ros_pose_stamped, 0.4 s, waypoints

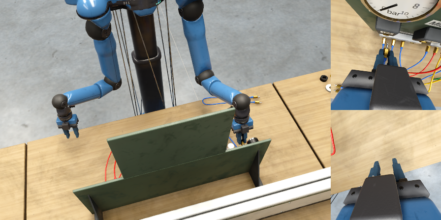R 298 -491 132, 25 -5 -97, -18 -98 0, 37. L 594 317 184, 36 0 -93, 1 -100 0, 16. Base. Camera 1206 -140 1473, -57 10 -82, 24 97 -6
right_pose: {position: {x: 0.2983, y: -0.4906, z: 0.1321}, orientation: {x: 0.988, y: -0.087, z: 0.130, w: 0.013}}
right_gripper: {position: 0.0375}
left_pose: {position: {x: 0.5936, y: 0.3175, z: 0.1838}, orientation: {x: -0.983, y: -0.003, z: -0.183, w: 0.001}}
left_gripper: {position: 0.0155}
base: {forward: 0.0000, left: 0.0000, turn_left: 0.000}

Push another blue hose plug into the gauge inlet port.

right_pose: {position: {x: 0.2988, y: -0.4908, z: 0.1324}, orientation: {x: 0.988, y: -0.084, z: 0.132, w: 0.013}}
left_pose: {position: {x: 0.5973, y: 0.3204, z: 0.1837}, orientation: {x: -0.983, y: -0.006, z: -0.184, w: 0.001}}
left_gripper: {position: 0.0005}
base: {forward: 0.0001, left: 0.0000, turn_left: 0.000}
